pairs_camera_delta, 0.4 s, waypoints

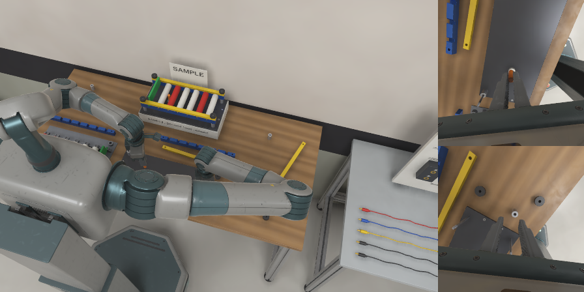R -47 178 1470, -2 52 86, 12 85 -51, 35. L -315 64 1504, -2 52 85, 12 85 -51, 11. Base. Camera 2235, 1 -52 -86

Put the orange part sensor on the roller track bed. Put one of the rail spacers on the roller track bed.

R: position x=+12 y=+18 z=+13 rotation rx=+0.0 ry=+0.1 rz=+0.0 | L: position x=+1 y=+2 z=+5 rotation rx=+0.0 ry=+0.3 rz=-0.2 grip=-10 | base forward=+0 left=+0 turn_left=+0.0
